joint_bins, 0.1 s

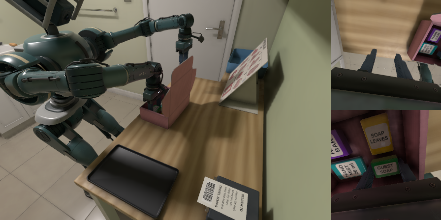R joints 102 11 -109 90 103 -74 93, 440 8 32, -1 0 -100, -30 -96 1, 55. L joints 103 45 -89 78 97 -102 17, 532 286 170, 0 0 -100, -29 -96 0, 44. Torso joints 286. Base. Camera 643 -589 509, -20 77 -61, 97 23 -2

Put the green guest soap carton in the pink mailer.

127 128 127 127 127 128 127 151 128 128 128 128 128 128 128 103 128 128 128 128
